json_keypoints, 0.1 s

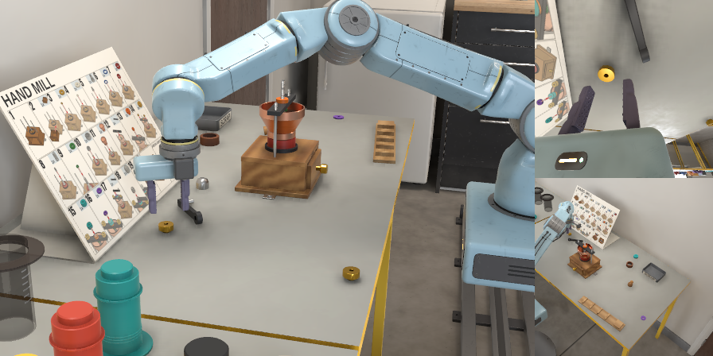R 669 291 812, 0 -1 -100, -86 -50 1, 44. Base. Camera 230 1432 1312, 23 -91 -35, -97 -25 2
{"arm": {"points": [668.8, 291.5, 932.4, 696.2, 306.9, 812.3, 640.9, 274.6, 812.6]}, "base": [0.0, 0.0, 0.000]}

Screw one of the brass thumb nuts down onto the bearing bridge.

{"arm": {"points": [671.0, 292.0, 927.4, 698.4, 307.3, 807.3, 643.1, 275.1, 807.6]}, "base": [0.0, -0.2, 0.000]}
